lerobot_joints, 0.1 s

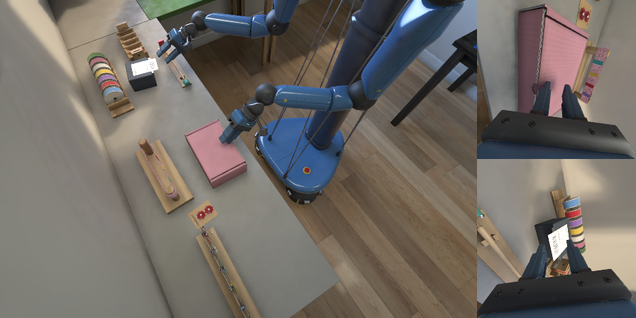R joints 39 5 89 40 -45 44, 571 -482 901, 86 -11 -50, 49 -9 87, 40. L joints -32 -1 98 -28 -57 -52, 542 25 877, 74 -1 -67, 67 -2 74, 25. Torso joints 723. Base. Camera 733 470 1672, -21 -39 -89, -86 52 -2
{"right_j1.pos": 38.8, "right_j2.pos": 4.5, "right_j3.pos": 89.1, "right_j4.pos": 39.8, "right_j5.pos": -44.8, "right_j6.pos": 44.1, "right_grip.pos": 43, "left_j1.pos": -32.4, "left_j2.pos": -0.8, "left_j3.pos": 97.9, "left_j4.pos": -27.7, "left_j5.pos": -56.8, "left_j6.pos": -52.1, "left_grip.pos": 27, "t1.pos": 722.9, "forward.pos": 0.0, "left.pos": 0.0, "turn_left.pos": 0.0}

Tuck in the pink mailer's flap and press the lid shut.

{"right_j1.pos": 40.2, "right_j2.pos": 4.8, "right_j3.pos": 86.2, "right_j4.pos": 41.5, "right_j5.pos": -40.3, "right_j6.pos": 41.4, "right_grip.pos": 43, "left_j1.pos": -32.4, "left_j2.pos": -0.8, "left_j3.pos": 97.2, "left_j4.pos": -27.8, "left_j5.pos": -56.2, "left_j6.pos": -51.7, "left_grip.pos": 27, "t1.pos": 722.9, "forward.pos": 0.0, "left.pos": -0.1, "turn_left.pos": 0.0}
